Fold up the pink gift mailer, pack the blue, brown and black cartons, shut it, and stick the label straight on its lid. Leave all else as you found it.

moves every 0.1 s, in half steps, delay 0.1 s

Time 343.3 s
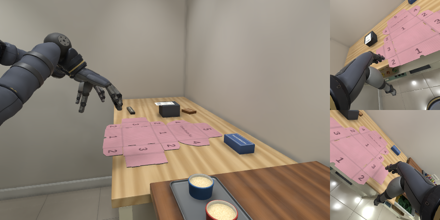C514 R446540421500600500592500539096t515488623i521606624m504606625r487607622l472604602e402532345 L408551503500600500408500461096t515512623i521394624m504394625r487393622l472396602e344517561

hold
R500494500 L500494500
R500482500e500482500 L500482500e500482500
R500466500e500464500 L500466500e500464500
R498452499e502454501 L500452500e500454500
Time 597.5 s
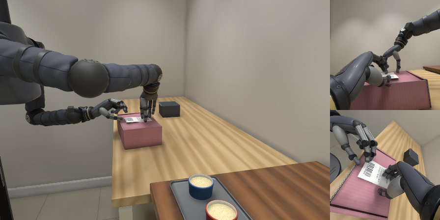C514 R477563473497600496478503598040t515519624i521574625m504574626r488575622l473577609e454512381 L453559473589539474454579460023t515472624i524434625m506435625r490460566l478461560e331574516

R451488483m500510503 L481456550
R446494486 L476450566e477484556
R460504488m501499499 L476454570e484480566
R479516495m500493497 L481460574e486474571
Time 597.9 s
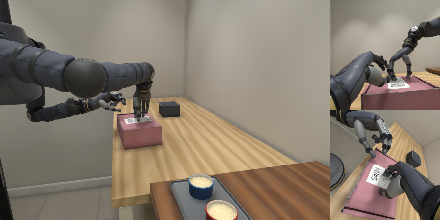C514 R468562470496600495478504597044t515519624i521574625m504583628r488575622l473577609e453511375 L448550485588539474454579460023t515472624i524434625m506435625r490460566l478461560e327571526

R494518498m500492497 L487466576e486470571
R501516498m500493498 L491470577e486466571
Rm500494499 L491472571e486464567
L493480544e490476541
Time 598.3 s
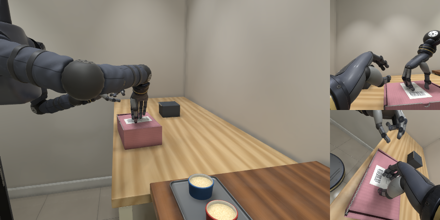C514 R467564471496600496478503597041t515519624i521574625m504576625r488575622l473577609e452512375 L446543502588539474454579460023t515472624i524434625m506435625r490460566l478461560e324564542

Rm500495500
hold
Rm500497501
hold
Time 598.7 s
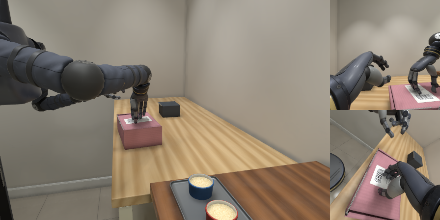C514 R467564470496600496478503597040t515519624i521575625m504572624r488575622l473577609e452512375 L445542503589539474454579460023t515472624i524434625m506435625r490460566l478461560e323563544

Rm500499501
Rm500500501
L501500498
Rm500501502
Ri499499500m500501502
Rm500502502
Ri500501500
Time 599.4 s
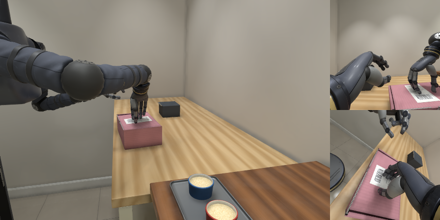C514 R467564470496600496478503598039t515519624i521574625m504572625r488575622l473577609e452512375 L445542503589539474454579460023t515472624i524434625m506435625r490460566l478461560e323563543

R490502492i500501500m500503502
R469488485e498484480
R459488484m500503501
R470498490m500501500
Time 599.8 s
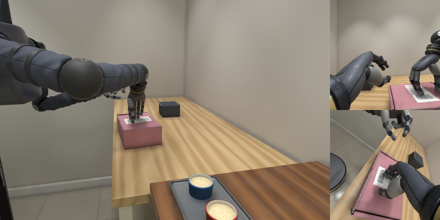C514 R462562468496600495478504597041t515519624i521575625m504575627r488575622l473577609e452510371 L445542503588539474454579460023t515472624i524434625m506435625r490460566l478461560e323563543

R485514495m500499499
R496520499
R500516500m500499499
hold
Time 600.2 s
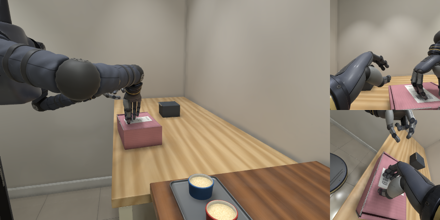C514 R460564468496600495478504597040t515519624i521575625m504573625r488575622l473577609e451511371 L445542503589539474454579460023t515472624i524434626m506435625r490460566l478461560e323563543

hold
hold
R512476477i501499500m500501501
R526448454m500502502
R540440433m500500501
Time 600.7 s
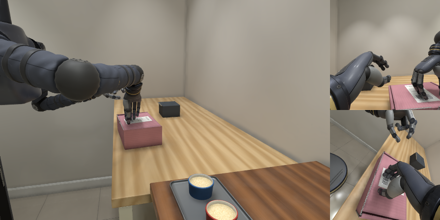C514 R462561465496600495478504597040t515519624i521574625m504574625r488575622l473577609e450509367 L445542503589539474454579460023t515472624i524434625m506435625r490460566l478461560e323563543

R542456419
R546464414m500499499e480474447 L498500499
R546466414
R546466414
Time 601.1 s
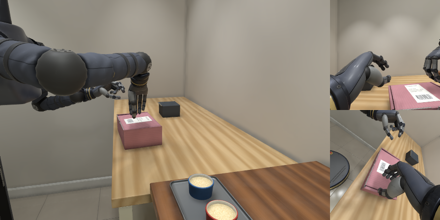C514 R471551448496600495478504597040t515519624i522574625m504574625r488575622l473577609e446504356 L445542503589539474454579460023t515472624i524434625m506435625r490460566l478461560e323563544

R546466414
R547466412
R542470419
R528480450
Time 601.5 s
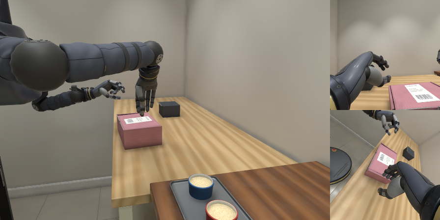C514 R481544429496600495478504598040t515519624i522574625m504574625r488575622l473577609e442502348 L445542503589539474454579460023t515472624i524434625m506435625r490460566l478461560e323563544

hold
hold
hold
hold
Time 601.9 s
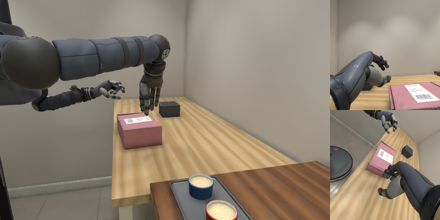C514 R483542425496600495478504597040t515519624i522574625m504574625r488575622l473577609e441501347 L445542503589539474454579460023t515472624i524434625m506435625r490460566l478461560e323563543

hold
hold
hold
hold
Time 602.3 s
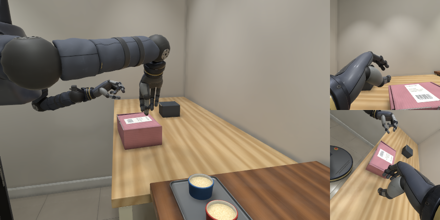C514 R483542425496600495478504597040t515519624i522574625m504574625r488575622l473577609e441501347 L445542503589539474454579460023t515472624i524434625m506435625r490460566l478461560e323563543

hold
hold
hold
hold
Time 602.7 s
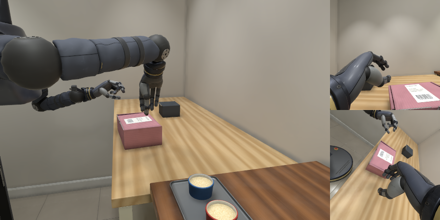C514 R483542425496600495478504597040t515519624i522574625m504574625r488575622l473577609e441501347 L445542503589539474454579460023t515472624i524434625m506435625r490460566l478461560e323563543

hold
hold
hold
hold
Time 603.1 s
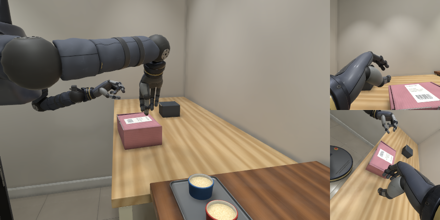C514 R483542425496600495478504597040t515519624i522574625m504574625r488575622l473577609e441501347 L445542503589539474454579460023t515472624i524434625m506435625r490460566l478461560e323563543

done
